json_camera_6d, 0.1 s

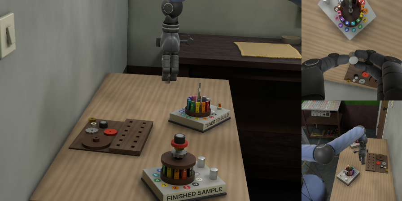R 61 -80 1846, -5 94 34, 10 34 -94, 10, tips 0 -17 158, 15 16 160, -15 16 160. Base. Camera 718, 4 -94 -33
{"arm": {"position": [0.061, -0.080, 1.846], "rotation": [0.993, 0.014, 0.113, 0.102, 0.339, -0.935], "gripper": 0.010, "thumb": [0.000, -0.017, 0.158], "index": [0.015, 0.016, 0.160], "middle": [-0.015, 0.016, 0.160]}, "base": [0.000, 0.000, 0.000]}

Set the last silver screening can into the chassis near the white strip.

{"arm": {"position": [0.120, -0.099, 1.862], "rotation": [0.993, -0.006, 0.116, 0.111, 0.336, -0.935], "gripper": 0.000, "thumb": [0.000, -0.006, 0.152], "index": [0.015, 0.006, 0.155], "middle": [-0.015, 0.006, 0.155]}, "base": [0.000, 0.000, 0.000]}
